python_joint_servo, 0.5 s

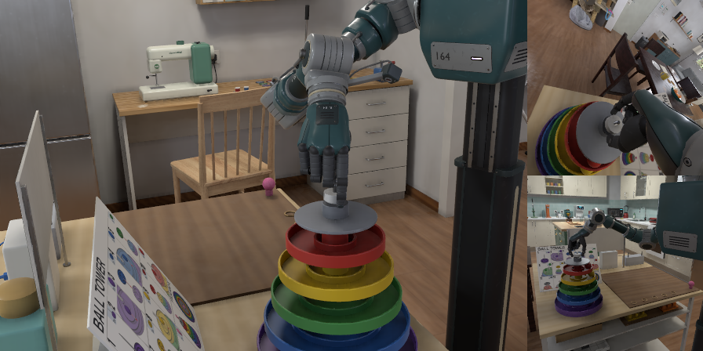R joints 55 17 -53 98 44 -81 20, 562 83 296, -1 1 -100, 77 64 0, 23, tips 9 21 125, 21 73 126, 6 45 69, -10 42 63, -21 40 57. Torso joints 793. Base. Camera 1191 636 616, -62 -71 -33, -74 67 -5
arm.servo_j([0.960, 0.290, -0.924, 1.707, 0.762, -1.409, 0.357])
arm.gripper.move(0.023)
arm.move_thumb(0.009, 0.021, 0.125)
arm.move_index(0.021, 0.073, 0.126)
arm.move_middle(0.006, 0.045, 0.069)
arm.move_ring(-0.010, 0.042, 0.063)
arm.move_little(-0.021, 0.040, 0.057)
torso.move(0.793)
base.move(0.000, 0.000, 0.000)

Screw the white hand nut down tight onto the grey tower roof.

arm.servo_j([0.960, 0.290, -0.925, 1.706, 0.761, -1.409, 0.357])
arm.gripper.move(0.000)
arm.move_thumb(0.004, 0.042, 0.123)
arm.move_index(0.027, 0.053, 0.122)
arm.move_middle(0.006, 0.045, 0.068)
arm.move_ring(-0.010, 0.042, 0.062)
arm.move_little(-0.022, 0.040, 0.057)
